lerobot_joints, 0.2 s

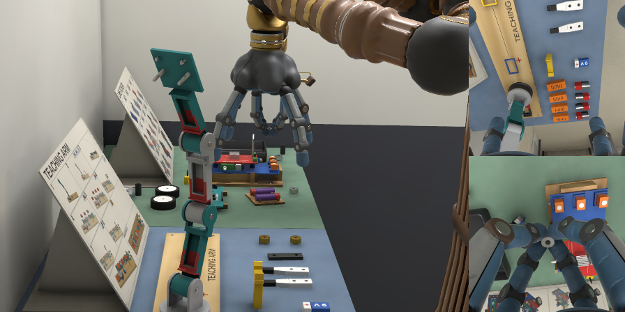R joints -30 107 116 134 -84 -60 -143, 449 -414 138, 1 -1 -100, 76 65 0, 9, tips 0 -14 178, 15 0 178, 1 15 178, -13 0 178. L joints 75 88 -80 135 95 -98 98, 480 334 286, 0 -1 -100, -78 -63 0, 195, tips 0 110 179, 110 0 179, 0 -110 179, -110 0 179. Torso joints 389. Base. Camera 506 1751 652, 2 -96 -27, -100 -2 2
{"right_j1.pos": -29.6, "right_j2.pos": 107.4, "right_j3.pos": 115.7, "right_j4.pos": 134.2, "right_j5.pos": -84.2, "right_j6.pos": -59.6, "right_j7.pos": -142.7, "right_grip.pos": 5, "right_thumb_x.pos": 0.0, "right_thumb_y.pos": -13.8, "right_thumb_z.pos": 177.8, "right_index_x.pos": 15.3, "right_index_y.pos": -0.2, "right_index_z.pos": 178.1, "right_middle_x.pos": 0.8, "right_middle_y.pos": 14.7, "right_middle_z.pos": 178.3, "right_ring_x.pos": -13.2, "right_ring_y.pos": 0.1, "right_ring_z.pos": 178.2, "left_j1.pos": 75.5, "left_j2.pos": 88.0, "left_j3.pos": -80.4, "left_j4.pos": 134.9, "left_j5.pos": 95.2, "left_j6.pos": -97.8, "left_j7.pos": 98.4, "left_grip.pos": 100, "left_thumb_x.pos": 0.0, "left_thumb_y.pos": 109.7, "left_thumb_z.pos": 178.8, "left_index_x.pos": 109.8, "left_index_y.pos": 0.0, "left_index_z.pos": 178.8, "left_middle_x.pos": 0.0, "left_middle_y.pos": -109.8, "left_middle_z.pos": 178.8, "left_ring_x.pos": -109.8, "left_ring_y.pos": 0.0, "left_ring_z.pos": 178.8, "t1.pos": 389.4, "forward.pos": 0.0, "left.pos": 0.0, "turn_left.pos": 0.0}

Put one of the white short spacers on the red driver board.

{"right_j1.pos": -36.6, "right_j2.pos": 108.4, "right_j3.pos": 111.7, "right_j4.pos": 133.1, "right_j5.pos": -89.0, "right_j6.pos": -61.9, "right_j7.pos": -138.2, "right_grip.pos": 0, "right_thumb_x.pos": 0.0, "right_thumb_y.pos": -1.2, "right_thumb_z.pos": 170.5, "right_index_x.pos": -5.5, "right_index_y.pos": 1.4, "right_index_z.pos": 165.3, "right_middle_x.pos": -0.5, "right_middle_y.pos": -6.3, "right_middle_z.pos": 164.8, "right_ring_x.pos": 5.9, "right_ring_y.pos": -1.6, "right_ring_z.pos": 166.1, "left_j1.pos": 75.4, "left_j2.pos": 88.1, "left_j3.pos": -80.3, "left_j4.pos": 134.9, "left_j5.pos": 95.3, "left_j6.pos": -97.8, "left_j7.pos": 98.5, "left_grip.pos": 100, "left_thumb_x.pos": 0.0, "left_thumb_y.pos": 109.8, "left_thumb_z.pos": 178.8, "left_index_x.pos": 109.9, "left_index_y.pos": 0.0, "left_index_z.pos": 178.8, "left_middle_x.pos": 0.0, "left_middle_y.pos": -109.9, "left_middle_z.pos": 178.8, "left_ring_x.pos": -109.8, "left_ring_y.pos": 0.0, "left_ring_z.pos": 178.8, "t1.pos": 388.9, "forward.pos": 0.0, "left.pos": 0.2, "turn_left.pos": 0.0}
